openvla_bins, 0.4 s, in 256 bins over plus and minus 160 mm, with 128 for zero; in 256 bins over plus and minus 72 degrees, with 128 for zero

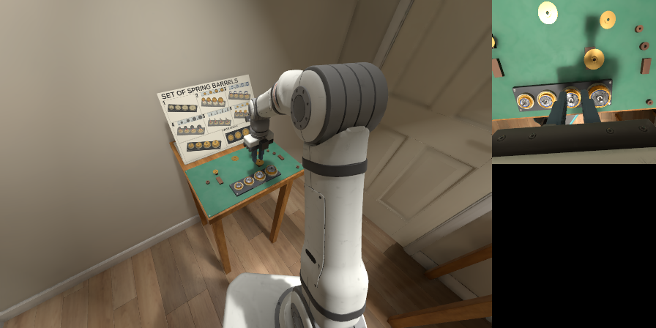R 49 -25 751, 0 71 70, 85 -37 38, 21. Base. Camera 595, 0 -72 -70

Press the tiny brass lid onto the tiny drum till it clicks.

56 128 128 128 128 128 49 128 128 128
